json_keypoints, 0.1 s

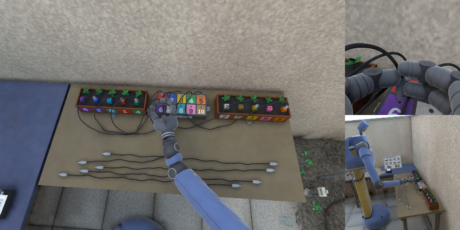R 865 -201 104, 97 22 -10, 22 -97 1, 0, tips 0 -14 159, 15 3 158, -15 12 159. Base. Camera 423 -278 927, 40 2 -91, 2 -100 -1
{"arm": {"points": [748.5, -228.1, 115.9, 862.7, -191.7, 104.2, 867.1, -211.2, 104.3], "thumb": [0.0, -14.0, 159.3], "index": [15.2, 3.1, 158.2], "middle": [-15.2, 12.3, 159.5]}, "base": [0.0, 0.0, 0.000]}

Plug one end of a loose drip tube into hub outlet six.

{"arm": {"points": [749.2, -227.5, 112.5, 863.4, -191.3, 100.1, 867.8, -210.8, 100.3], "thumb": [0.0, -0.3, 150.2], "index": [15.2, -3.7, 153.5], "middle": [-15.2, 0.7, 153.6]}, "base": [0.1, 0.1, 0.000]}
